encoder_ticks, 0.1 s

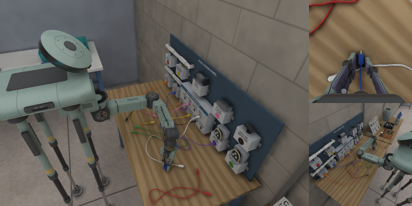R joints -8 84 85 107 -93 -89 41, 531 -374 22, -13 -11 -98, -63 78 0, 24. Torso joints 618. Base. Camera 216 -988 1072, 28 72 -63, 93 -36 0
1962,3006,3011,3268,995,1033,2519,24,618,0,0,2048

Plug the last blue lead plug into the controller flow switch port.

1961,3004,3014,3267,998,1034,2521,24,618,0,0,2048
